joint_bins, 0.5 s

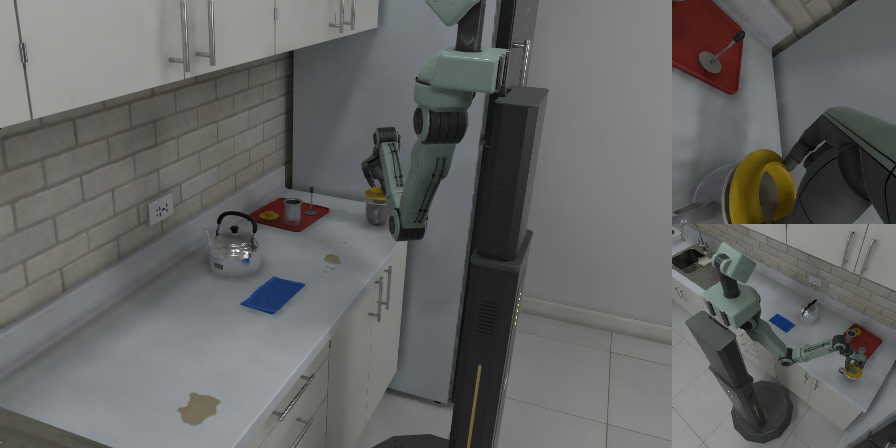R joints 55 22 108 -5 -89 -27, 405 -512 1040, -23 -28 -93, 79 -61 -1, 43, tips 19 13 149, 19 96 150, 9 54 76, -14 52 67. Torso joints 721. Base. Camera -308 1632 1832, 35 -85 -39, -92 -39 4

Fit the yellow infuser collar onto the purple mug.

127 123 123 128 138 129 62 129 128 128 128 128 128 128 128 128 128 128 128 128 128 128 128
